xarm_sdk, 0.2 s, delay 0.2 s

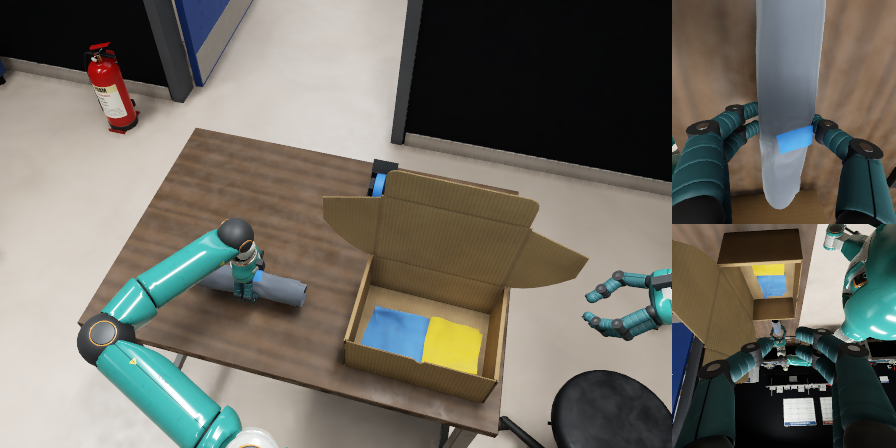R 439 -266 390, -1 70 -71, -100 0 1, 25, tips 0 -22 146, 12 21 147, -12 21 147. L 497 395 74, 13 1 -99, 99 1 13, 49, tips 0 34 146, 12 -32 147, -12 -32 147. Base. Camera -82 41 1184, 58 15 -80, 27 -96 1
right.set_servo_cartesian([438.6, -265.7, 389.9, 179.5, 44.8, -90.3])
right.set_gripper_position(170)
right.move_thumb(0.0, -21.7, 145.8)
right.move_index(11.5, 20.7, 147.2)
right.move_middle(-11.5, 20.6, 147.0)
left.set_servo_cartesian([497.4, 395.1, 74.0, 172.5, -0.4, 90.7])
left.set_gripper_position(331)
left.move_thumb(0.0, 34.2, 145.7)
left.move_index(11.5, -32.0, 147.2)
left.move_middle(-11.5, -31.9, 146.8)
base.move(0.0, 0.0, 0.0)

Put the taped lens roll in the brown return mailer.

right.set_servo_cartesian([438.3, -266.2, 389.7, 179.5, 44.8, -90.3])
right.move_thumb(0.0, -21.0, 145.7)
right.move_index(11.5, 20.3, 147.2)
right.move_middle(-11.5, 20.7, 147.0)
left.set_servo_cartesian([497.1, 391.3, 96.5, 171.2, -0.4, 90.2])
left.set_gripper_position(231)
left.move_thumb(0.0, 11.5, 139.7)
left.move_index(11.5, -14.9, 143.2)
left.move_middle(-11.5, -14.8, 142.8)
base.move(0.0, 0.1, 0.0)
